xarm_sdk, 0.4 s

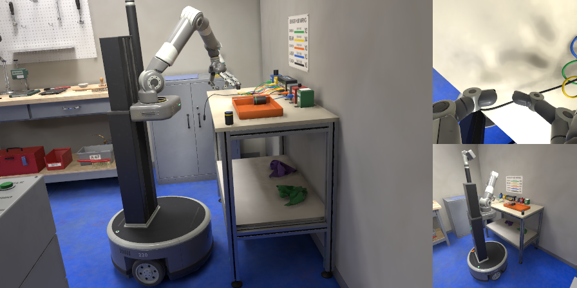R 338 495 911, 13 -6 -99, 89 -42 14, 23, tips 0 -25 158, 30 124 157, 0 22 160, -30 125 157. Base. Camera 694 -1805 1274, -17 94 -30, 99 15 -8
arm.set_servo_cartesian([338.1, 495.3, 910.6, 171.7, 0.2, 64.7])
arm.set_gripper_position(129)
arm.move_thumb(0.0, -24.5, 157.7)
arm.move_index(30.3, 124.4, 156.9)
arm.move_middle(0.0, 21.9, 160.2)
arm.move_ring(-30.3, 124.8, 156.9)
base.move(0.0, 0.0, 0.0)

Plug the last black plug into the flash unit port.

arm.set_servo_cartesian([282.8, 482.8, 928.8, 171.2, 6.7, 75.8])
arm.set_gripper_position(162)
arm.move_thumb(0.0, -27.5, 157.7)
arm.move_index(30.3, 125.2, 156.5)
arm.move_middle(0.0, 24.9, 160.2)
arm.move_ring(-30.3, 124.2, 156.7)
